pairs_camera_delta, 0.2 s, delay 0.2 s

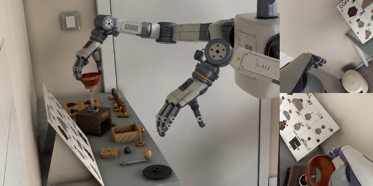R -207 -78 1867, 6 95 31, -79 24 -57, 89, tips 15 -5 124, 24 100 125, 6 99 126, -10 43 56, -22 42 51. L 112 90 1223, 6 95 31, 97 -13 20, 96, tips 15 12 123, 21 -106 124, 4 -106 125, -13 -107 122, -28 -104 102. Camera 747, -6 -95 -31

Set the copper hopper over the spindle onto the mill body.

R: position x=+2 y=+63 z=+23 rotation rx=+2.0 ry=-0.6 rz=+1.2 grip=-15 thumb thumb_x=+2 thumb_y=+19 thumb_z=+2 index index_x=-1 index_y=-11 index_z=+2 middle middle_x=+0 middle_y=-8 middle_z=+0 ring ring_x=+0 ring_y=+0 ring_z=+0 little little_x=+1 little_y=-1 little_z=+1 | L: position x=+0 y=+0 z=+0
